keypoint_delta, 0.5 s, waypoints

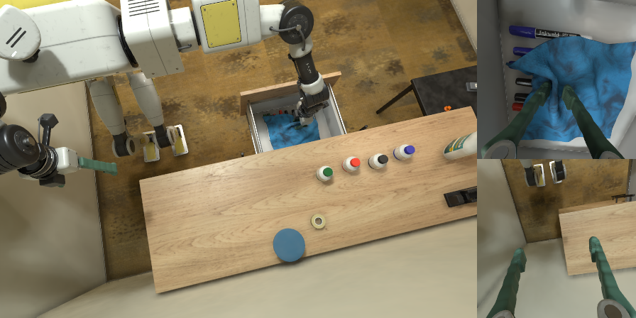R -396 678 111, 0 100 0, 97 0 22, 124. L 292 1206 450, 0 100 1, 18 1 -98, 24. Camera 1238, 0 98 22, 100 0 0

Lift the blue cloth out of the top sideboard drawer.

R501500500 L502501491496499518503500481
